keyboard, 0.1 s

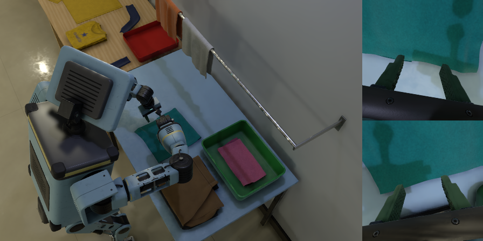R -61 1646 935, 12 99 6, 85 -13 51, 60. L -161 1649 1102, 14 99 1, -86 13 -49, 60. Base. Camera 1730, 0 84 55, 100 1 0

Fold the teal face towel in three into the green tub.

R> d9 f8 w5 k1 j2 z6 L> d9 f7 w6 j2 z6
